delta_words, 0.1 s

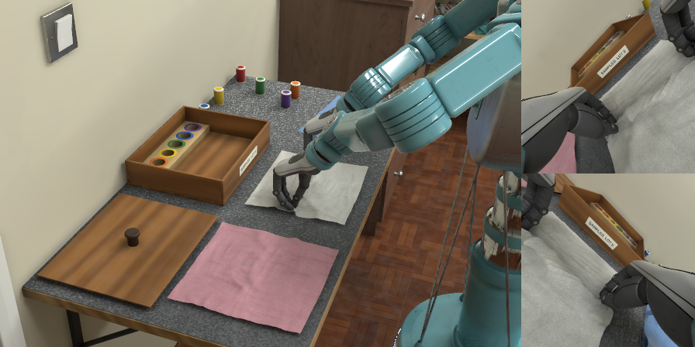R 147 830 1403, 1 100 0, -93 1 36, 0, tips 17 46 124, 21 57 126, 4 46 125. L 77 830 1221, 0 100 0, 93 -1 -36, 0, tips 16 -43 125, 20 -56 125, 4 -48 126. Base. Camera 845, 1 53 85, 100 -1 0

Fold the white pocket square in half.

R down 1 near 1t499490500i500501500m500510501 L up 1t500492497i500502500m500499500 B500500500
